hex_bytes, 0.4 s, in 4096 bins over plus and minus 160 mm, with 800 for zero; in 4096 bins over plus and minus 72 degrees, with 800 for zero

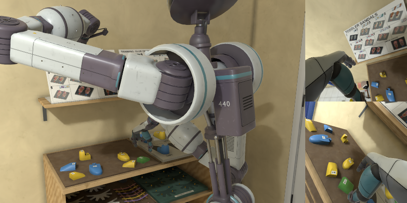R -54 593 1515, 8 98 17, -80 -4 59, 52, tips 21 8 153, 21 107 155, 9 54 93. L -348 169 1349, 0 100 0, 77 0 -64, 119, tips 22 14 152, 30 -130 154, 6 -130 154. Camera 688, 0 22 98, 100 0 0

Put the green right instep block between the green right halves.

8247F88617FB80D80E8F28008008008008008008008008007FE800800800800800000800800800800800800800800800
